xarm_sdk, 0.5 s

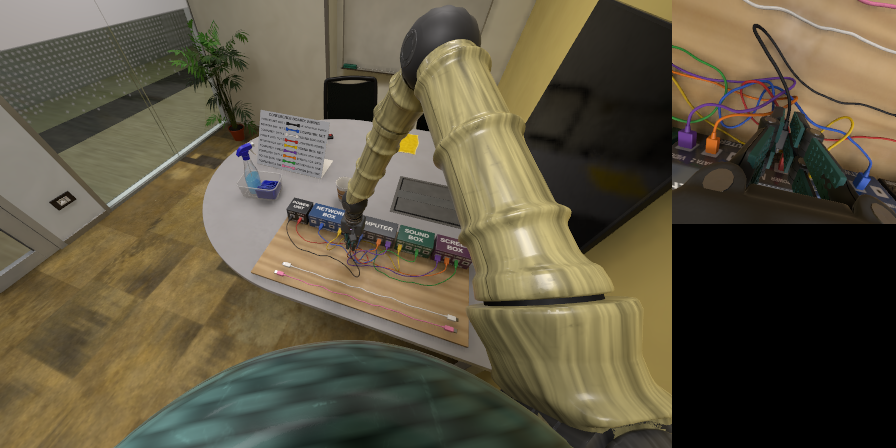R 710 -164 92, 0 -1 -100, 48 88 -1, 11. Camera 128 -12 890, 65 -10 -75, -15 -99 0
arm.set_servo_cartesian([710.3, -164.2, 92.3, -179.5, 0.3, 151.1])
arm.set_gripper_position(83)

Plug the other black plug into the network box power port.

arm.set_servo_cartesian([793.6, -53.3, 95.3, -180.0, 0.2, 151.1])
arm.set_gripper_position(0)
